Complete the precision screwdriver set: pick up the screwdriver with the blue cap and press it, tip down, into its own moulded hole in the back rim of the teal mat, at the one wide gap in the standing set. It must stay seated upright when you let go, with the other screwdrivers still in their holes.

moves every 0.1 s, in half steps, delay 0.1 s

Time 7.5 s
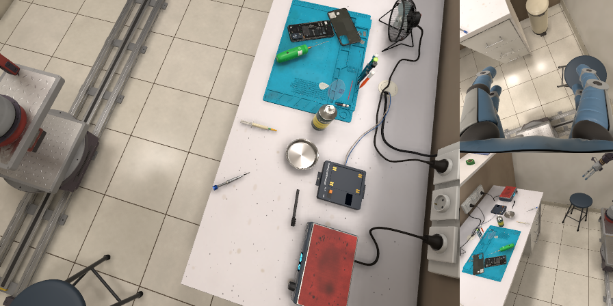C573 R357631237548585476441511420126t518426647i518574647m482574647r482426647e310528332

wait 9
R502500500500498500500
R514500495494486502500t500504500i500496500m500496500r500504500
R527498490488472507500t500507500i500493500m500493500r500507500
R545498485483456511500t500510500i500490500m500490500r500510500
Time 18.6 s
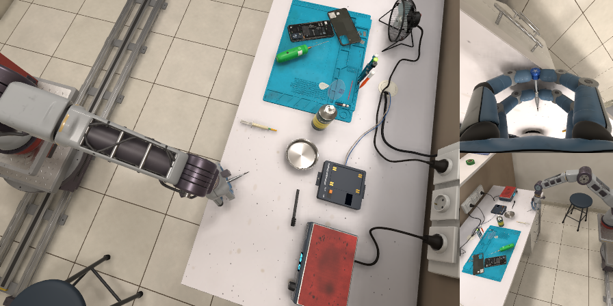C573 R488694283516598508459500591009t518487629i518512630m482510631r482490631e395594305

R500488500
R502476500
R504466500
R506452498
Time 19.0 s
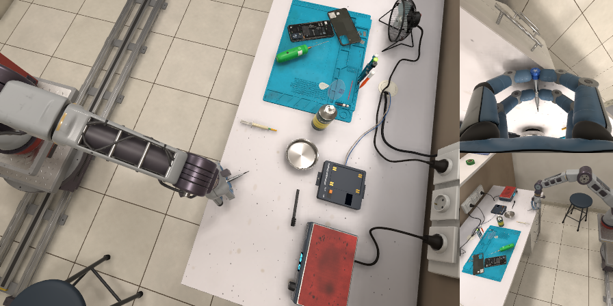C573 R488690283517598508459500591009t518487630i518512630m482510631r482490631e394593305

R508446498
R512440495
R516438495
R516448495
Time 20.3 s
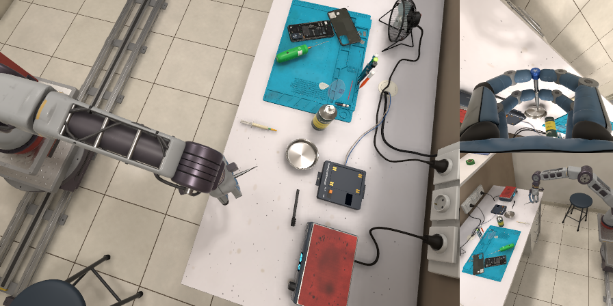C573 R494671284517598508459500591009t518487630i518512630m482510631r482490631e394592308

B500531500
B500540500
B500547500
B500554500
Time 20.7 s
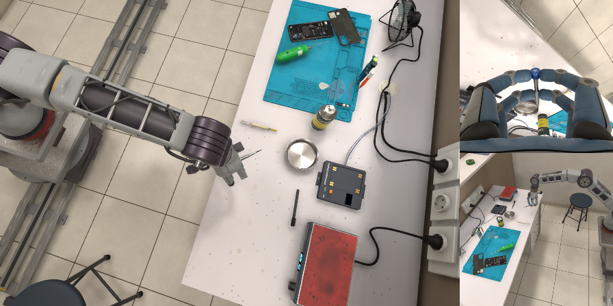C573 R498671299517598508459500591009t518487630i518512630m482510631r482490631e399592323

B500560500
B500564500
B500567500
B500570500
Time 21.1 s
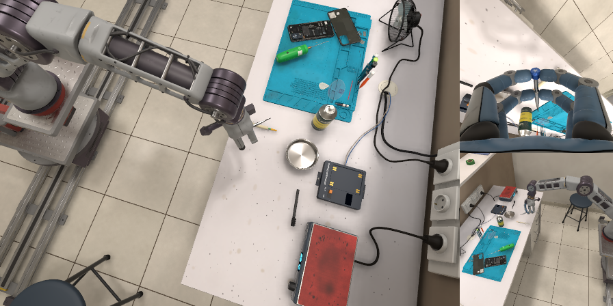C573 R505671321517598508459500591009t518487630i518512630m482510631r482490631e405592342

B500571500
B501571500
Rt500505497m500492496 B501569499
B500566499
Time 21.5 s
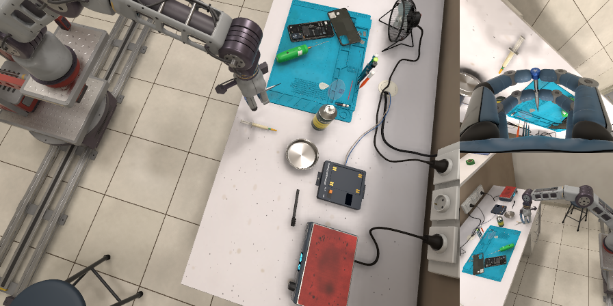C573 R516672353516598508459500591009t518487630i518512630m482510631r482490631e416592377

B499562500
B500557500
B501550500
B500543500
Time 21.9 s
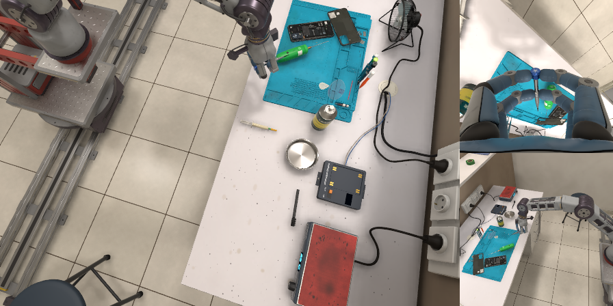C573 R523672377516598508459500591009t518487629i518512630m482510631r482490631e423592401

B499535500
B500527500
B501518500
B500509500
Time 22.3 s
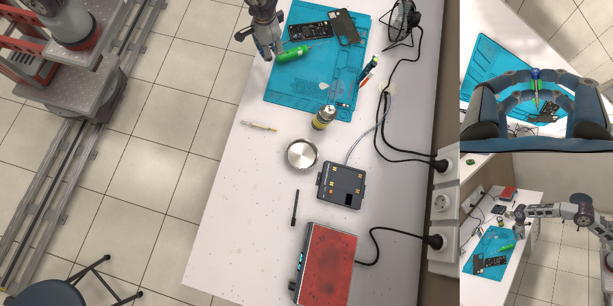C573 R526671389517598508459500591009t518487629i518512630m482510631r482490631e427592412

hold
hold
hold
hold
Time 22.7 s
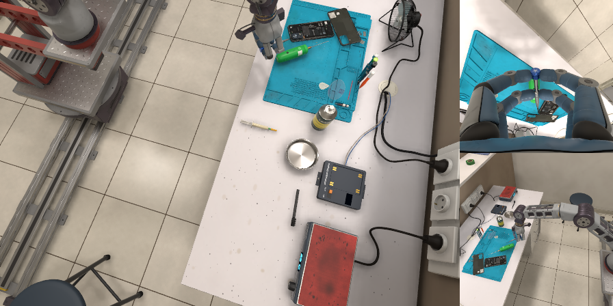C573 R526671389517598508459500591009t518487629i518512630m482510631r482490631e427592413

R504498498500510498500
R510494495502522496500
R516490493502536494500
R521488491503546492500
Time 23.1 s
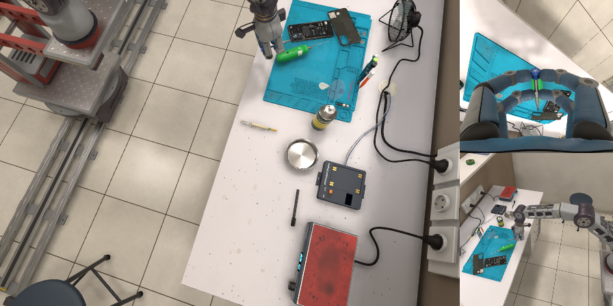C573 R528671388519598507469500595009t518487629i518512630m482510631r482490631e427592413

R525486490505554488500
R527486488507560486500
R529484488509562483500
R531484488511562481500
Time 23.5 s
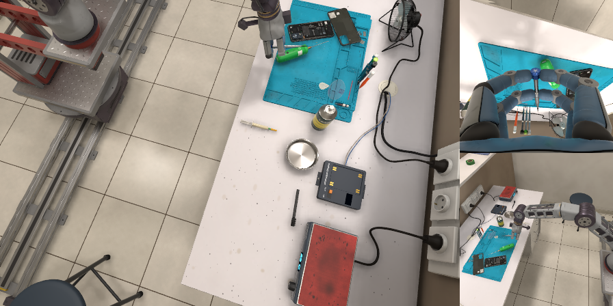C573 R534668386529596501510496599009t518487629i518512630m482510631r482490631e426591414

R533482488513560481500
R533484488515560481500
R533486486517560479500
R535484488519558477500
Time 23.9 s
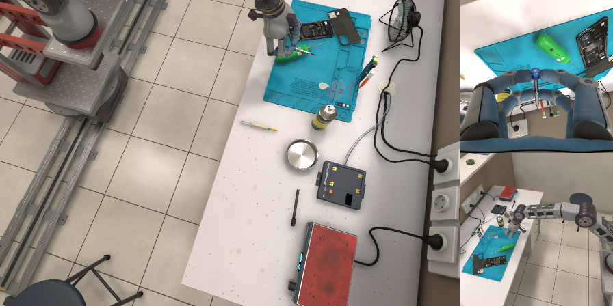C573 R542664382543590493554480581009t518487629i518512630m482510631r482490631e426590414

R535482488522556475500
R535484488524556474500
R535484486524556474500
R539484486526554472500
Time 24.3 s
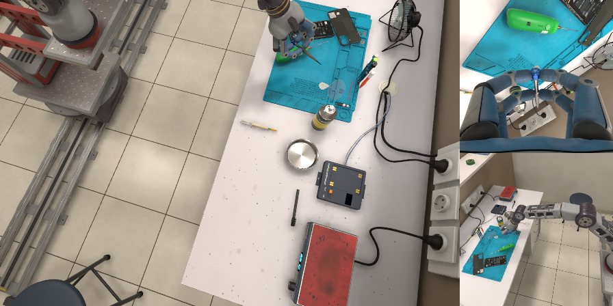C573 R549660380553584489575460553009t518487629i518512630m482510631r482490631e426590414

R539482486528550470500
R539484486530550470500
R539484486532548468500r500508495
R539486488534546468500
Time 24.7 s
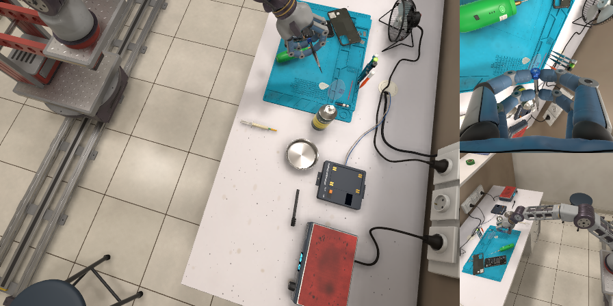C573 R558657377565574483576436512009t518487629i518512630m482510631r482490631e427592414

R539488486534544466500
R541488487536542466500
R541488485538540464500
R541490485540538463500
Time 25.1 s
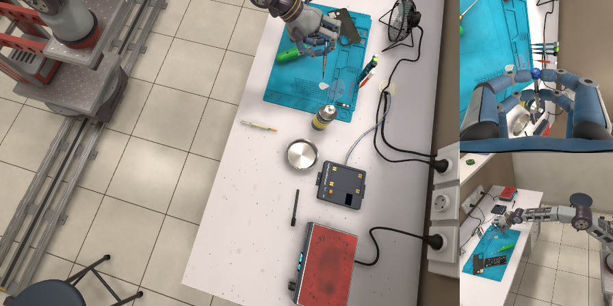C573 R568653373577560478552421467009t518487629i518512630m482510631r482490631e430597414

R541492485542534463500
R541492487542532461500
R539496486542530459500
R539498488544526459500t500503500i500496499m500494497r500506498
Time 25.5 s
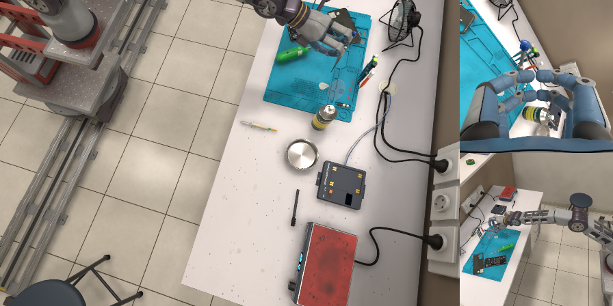C573 R576651371585547475523425437000t518491627i518506627m482506629r482494628e433601413

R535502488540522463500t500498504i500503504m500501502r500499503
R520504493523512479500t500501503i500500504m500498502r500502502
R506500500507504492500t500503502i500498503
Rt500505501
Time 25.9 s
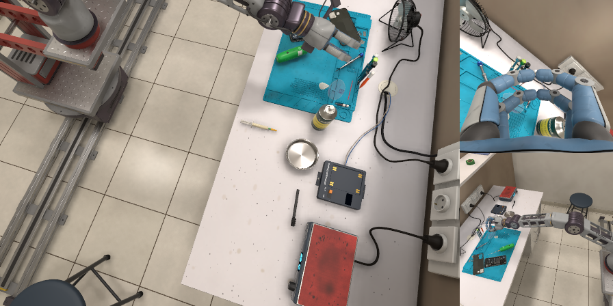C573 R582651369590535473500439420000t518491630i518507630m482507631r482493631e436608412

Rt500501499i500499499m500497498
R500500500500500500500t500502498i500496497m500495497r500505497
Rt500497503i500500502m500499502r500501502
Rt500481514i500518514m500517513r500483513
Rt500461519i500544520m500544519r500456519
Rt500442512i500556513m500558513r500442513
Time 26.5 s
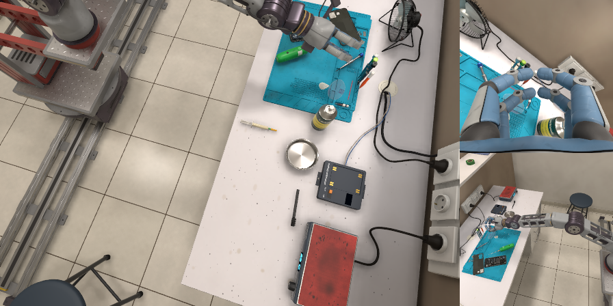C573 R582651369590534473499440420032t518475644i518522645m482522644r482478644e436608412

Rt500452502i500551502m500552502r500448502
Rr500469496
Rt500489498i500515497
hold
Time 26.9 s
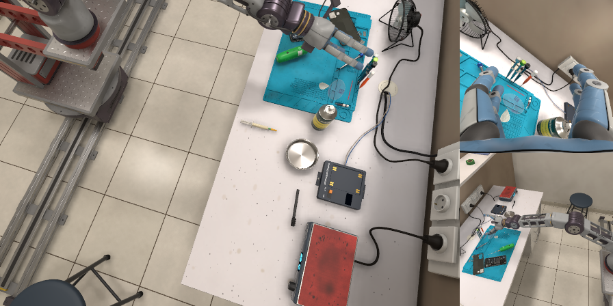C573 R582651369590534473499440420126t518427647i518572647m482572647r482428647e436608412

Rt500498500
Rt500502500m500499500r500501500
R498504500502500502500t500506500i500496500m500496500r500504500
R494512502504500504500t500509500i500492500m500492500r500508500
R490520503508502505500t500510500i500490500m500490500r500510500
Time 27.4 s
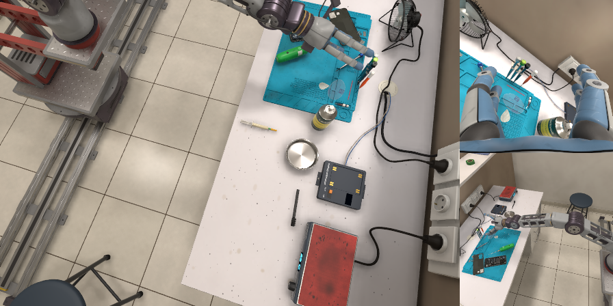C573 R581651369590535473499440420126t518428647i518573647m482572647r482428647e436608412

R488526505513502509500t500509500i500490500m500490500r500511500
R488530505515502511500t500507500i500490500m500490500r500511500
R488532507515500511500t500506500i500490500m500489500r500511500
R489534509515500509500t500505500i500490500m500489500r500511500
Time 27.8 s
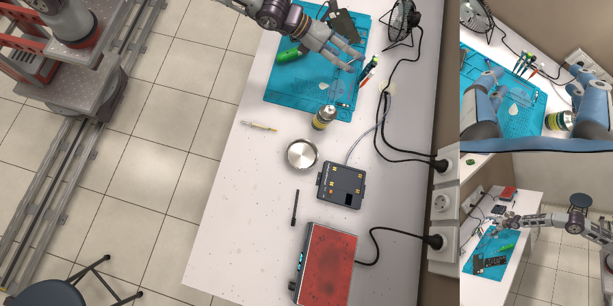C573 R579657370587542475502447415104t518440647i518560647m482559647r482441647e436607412

R489532511515500509500t500506500i500490500m500489500r500511500
R491532513517500509500t500506500i500489500m500489500r500511500
R495530514516500507500t500507500i500489500m500489500r500512500
R497532516518498507500t500508500i500489500m500489500r500512500
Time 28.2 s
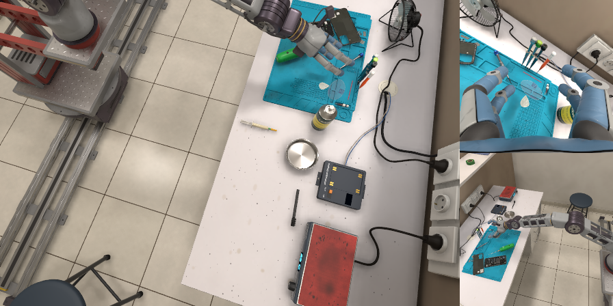C573 R577664372584550480505457410085t518447647i518548647m482546647r482454647e436608411

R499530518518496505500t500509500i500489500m500488500r500512500
R501528518518496503500t500509500i500489500m500488500r500512500
R505528520518496501500t500508500i500488500m500488500r500512500
R509526521520496499500t500509500i500488500m500488500r500511500
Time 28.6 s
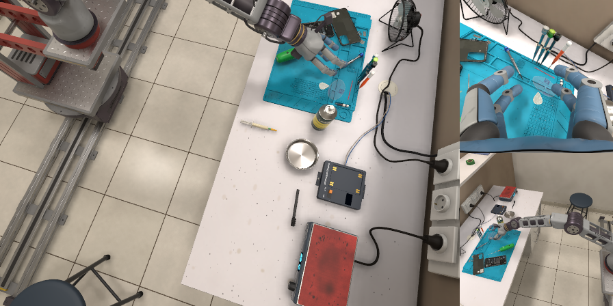C573 R576671376582555489507469405062t518458647i518535647m482533647r482468647e437610410

R515522521520496497500t500510499i500493499m500494499r500505499
R519518521520494493500t500511499i500494499m500495499r500504499
R521516519519494491500t500511500i500495500r500502500
R523510517517494487500t500501500i500499500m500499500r500501500
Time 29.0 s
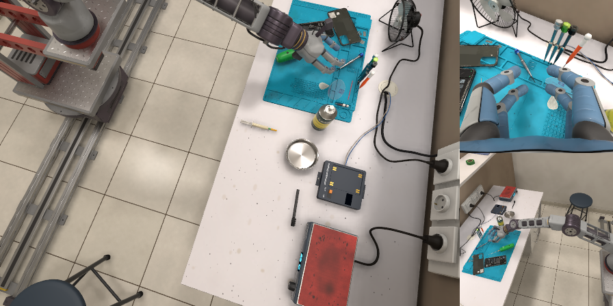C573 R579676381584554499510483402039t518469647i518525647m482523646r482477646e439616409

R525506514515494485500t500503499i500493499m500493499r500507499
R527504510515496483500t500503500i500499500m500499501r500501501
R526500506513498483500t500502500i500498500m500499500r500501500
R524500503511498483500t500505499i500494498m500496498r500505498
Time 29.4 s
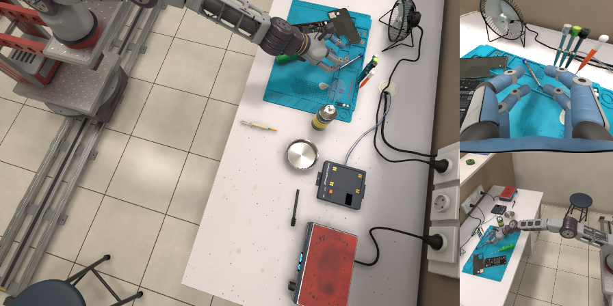C573 R584677384589545508512494401029t518475646i518519646m482518646r482482646e441624408

R520498501509500483500t500502500i500501500m500502500r500498500
R516500497507500488500i500499500m500499500r500500499
R512498497503500490500t500501500i500504501m500504501r500496501
R508498498t500501500m500502501
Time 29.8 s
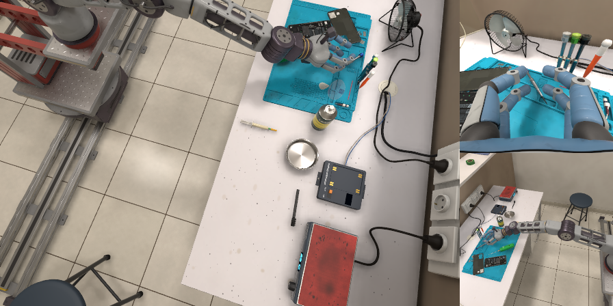C573 R589677384593535511512500401025t518478646i518519646m482519646r482481646e443633406

Rr500498501
R502500500502500498500
hold
R500500500500500500500
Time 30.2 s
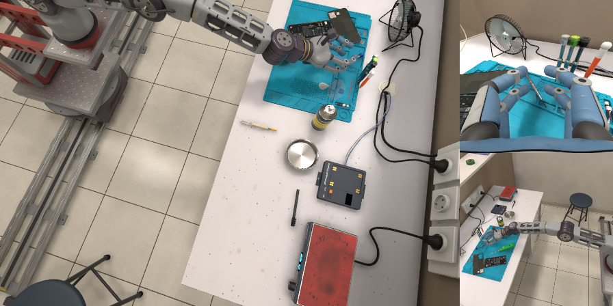C573 R590677384594532511512500401026t518479646i518521646m482521647r482479646e443634406

hold
hold
hold
R502502500
R506504502
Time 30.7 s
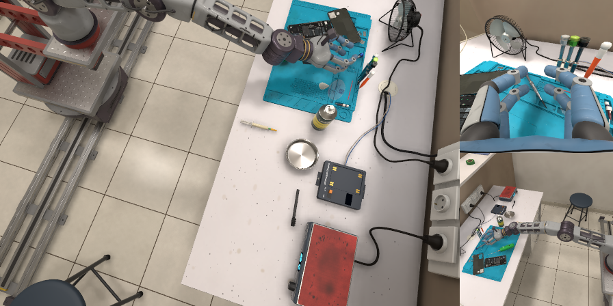C573 R590677384594532511512500401026t518479646i518521646m482521647r482479647e443634406

R510508503500502500500
R510508503
R510508501
R510506501500502500500
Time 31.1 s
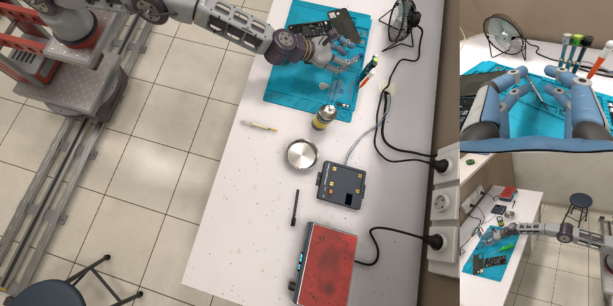C573 R591678385594533511511500401026t518479646i518521646m482521647r482479647e444637407

R510508501
R508506501500502500500
R506508502
R506510502500502500500
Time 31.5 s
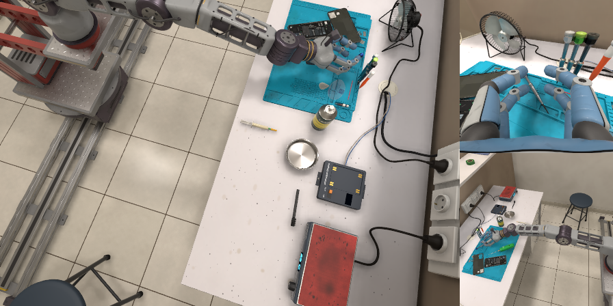C573 R593679385594533510510500401026t518479646i518521646m482521647r482479647e445643407

R504512500500502500500
R504512500500502500500
R504512500
R504512500500502500500
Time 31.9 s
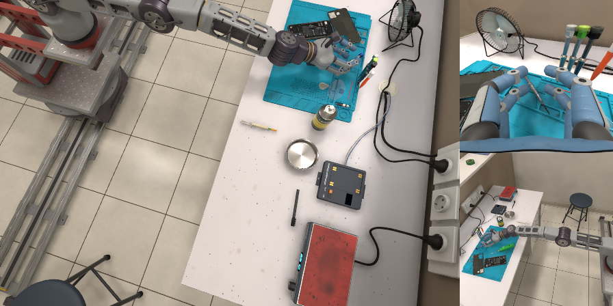C573 R594681385594533508509500400026t518479646i518521646m482521647r482479647e446647408

R502510500
R502510502
R500508506500498500500
R499504510
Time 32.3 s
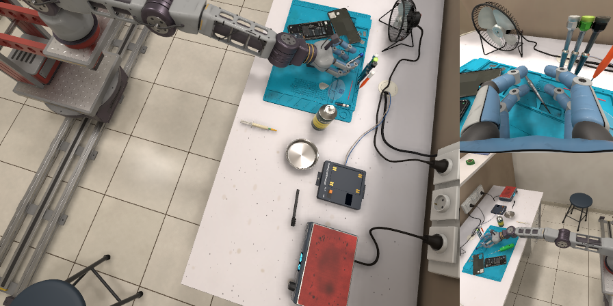C573 R595684385594533508508500400026t518479646i518521646m482521647r482479647e446651408

R497500510500496500500
R495500510500496500500
R495502510500496500500
R497500512500496500500
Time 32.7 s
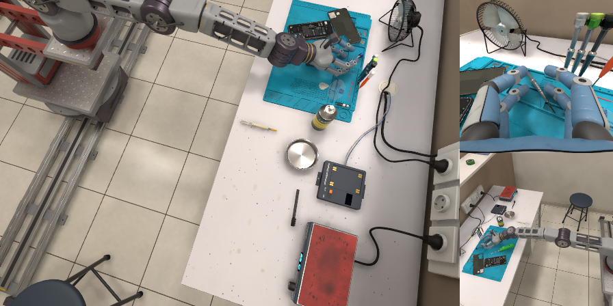C573 R594684387594533510510500401026t518479646i518521646m482521647r482479647e446648408

R497500510500494500500
R497500510500494500500
R495500510500496500500
R495500512500496500500
